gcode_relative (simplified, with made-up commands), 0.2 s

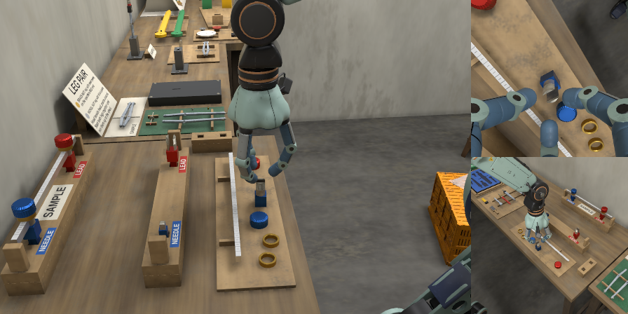R 425 -124 79, -1 -1 -100, -23 97 0, 29, tips 0 -23 147, 19 11 146, -20 11 146. Camera 617 491 477, -21 -84 -50, -97 26 -3

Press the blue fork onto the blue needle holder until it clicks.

G91 G1 X-1.4 Y-0.4 Z-16.9
